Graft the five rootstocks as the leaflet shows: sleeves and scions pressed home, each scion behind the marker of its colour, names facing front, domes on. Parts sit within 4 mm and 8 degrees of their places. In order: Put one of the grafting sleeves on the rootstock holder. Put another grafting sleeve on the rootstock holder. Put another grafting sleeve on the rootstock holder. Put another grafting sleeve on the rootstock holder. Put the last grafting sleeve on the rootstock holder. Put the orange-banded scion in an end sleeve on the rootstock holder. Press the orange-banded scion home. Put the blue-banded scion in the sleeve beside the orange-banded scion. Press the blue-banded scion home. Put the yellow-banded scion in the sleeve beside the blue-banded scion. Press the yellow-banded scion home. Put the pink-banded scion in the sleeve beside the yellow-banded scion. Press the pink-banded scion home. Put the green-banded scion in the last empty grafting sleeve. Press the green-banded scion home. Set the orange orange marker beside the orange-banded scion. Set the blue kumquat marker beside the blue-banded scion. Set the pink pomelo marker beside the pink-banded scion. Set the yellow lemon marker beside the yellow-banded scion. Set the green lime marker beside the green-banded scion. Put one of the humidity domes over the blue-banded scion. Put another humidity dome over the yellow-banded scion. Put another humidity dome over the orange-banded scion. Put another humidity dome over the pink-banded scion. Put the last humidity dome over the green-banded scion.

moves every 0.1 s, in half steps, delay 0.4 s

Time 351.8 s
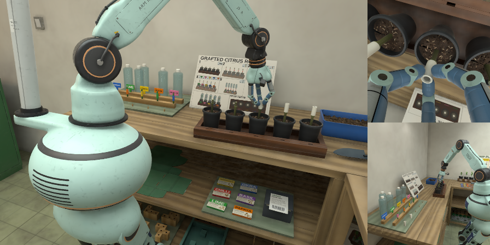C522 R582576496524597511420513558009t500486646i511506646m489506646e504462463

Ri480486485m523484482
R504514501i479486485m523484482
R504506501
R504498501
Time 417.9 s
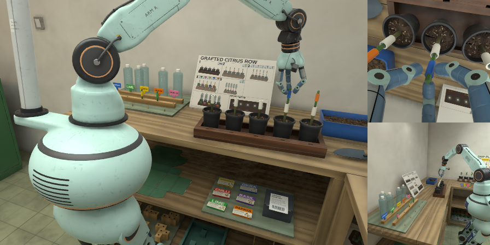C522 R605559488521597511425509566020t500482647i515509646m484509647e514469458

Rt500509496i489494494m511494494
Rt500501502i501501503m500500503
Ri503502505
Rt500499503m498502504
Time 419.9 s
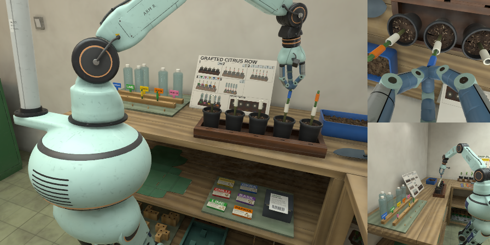C522 R605557488521597511425509566000t500493647i506502647m493502646e513469458

Ri492497496
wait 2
R500504500
R500488500
R496466502499498502500
R485448508500496500500t500507497
R465442522500494500500t500502498i497499497m504498497
R446446535500494500500t500493499i506504499m494504499
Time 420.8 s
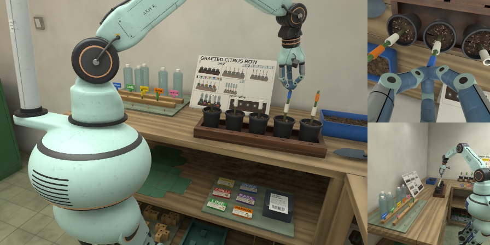C522 R605557488521597511425509566000t500493647i506503647m493503647e513469457

R427456545500492500500t500486499i512507499m488507499
R415466553500488500500t500487500i512507500m488508500
R411480558499488502500
R408492558499488502500
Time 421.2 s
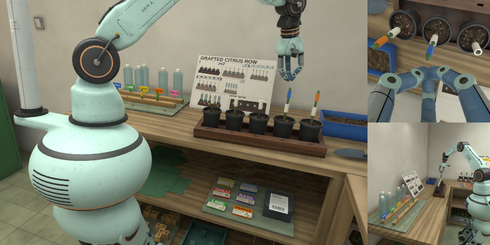C522 R600546491521597511423509563000t500492647i507503647m493503647e506461458

R408502558502486501500
R409510556502484501500m499500500
R412518556499484502500
R411522558499484502500
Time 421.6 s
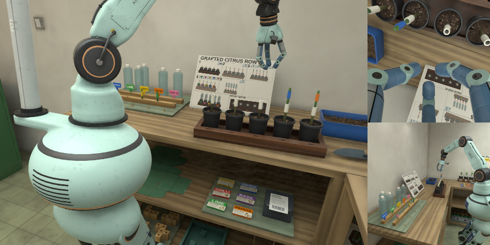C522 R581540502520597512418510557026t500479647i518510646m482511646e492451460

R411524558502484501500
R409526556502482501500
R409526556502482501500
R410526555502482501500
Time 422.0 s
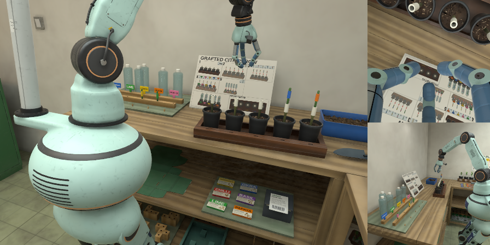C522 R561543514519597514412510547028t500478647i519511646m481511646e482447462

R408526555501482498500
R408526555501482498500
R408524555502482501500
R408520555502482501500
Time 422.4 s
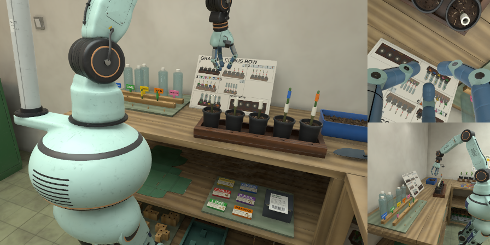C522 R541548527517597517407509536028t500478647i519511646m481511646e474445465

R408518555503482500500
R408518555503482500500
R408518555501482498500
R406520557501482498500
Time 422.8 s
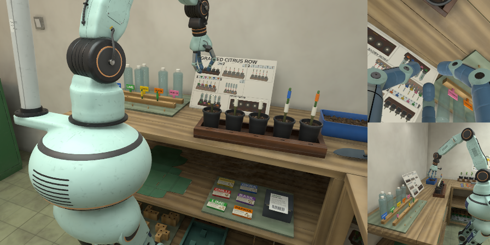C522 R521553538515597520403510523028t500478647i519511646m481511646e468444468

R406522557503482500500
R409522556503482500500
R412524556503484500500
R411528558503486500500
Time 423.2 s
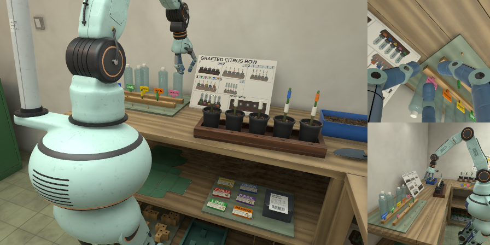C522 R500557550514596523401512509028t500478647i519511646m481511646e463445474

R413532557503486500500
R416536557501486498500
R419542557501486498500
R421548558503486500500
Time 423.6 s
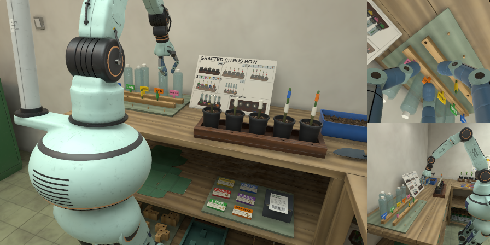C522 R480563563512596526401513497028t500478647i519511646m481511646e457449482

R428550556503488500500
R436552553503490500500
R449552543503492500500
R466546534503494500500
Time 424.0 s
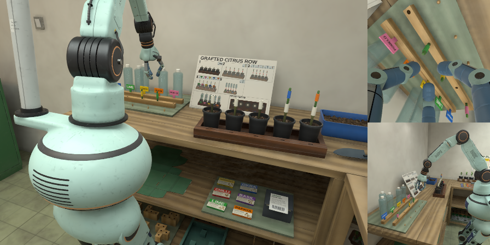C522 R462571575510596527402514487028t500478647i519511646m481511646e451457493

R479538524
R493528515500498500500
R499516507
hold
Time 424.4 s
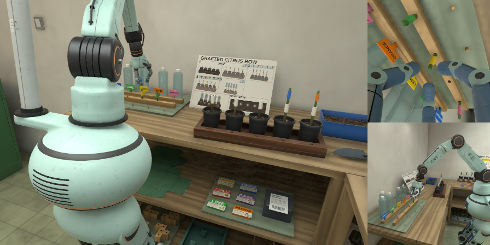C522 R449582586509595529403515480028t500478647i519511646m481511646e446467503

hold
hold
R502508507t500502499i498499499m502499499
R502518513t500505498i494497497m507496497
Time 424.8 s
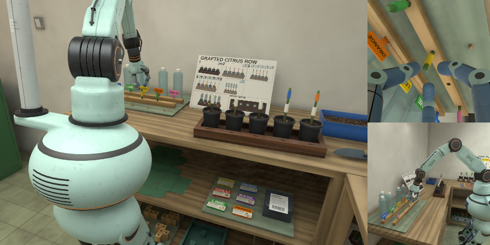C522 R447587589509595529403515479028t500478647i519511646m481511646e445470506

R504528514t500501500i499499500m502499500
R504534514t500503499i496498499m504498499
R502532510t500506498i493496497m506496497
R500528506t500500501i500500501m501500500
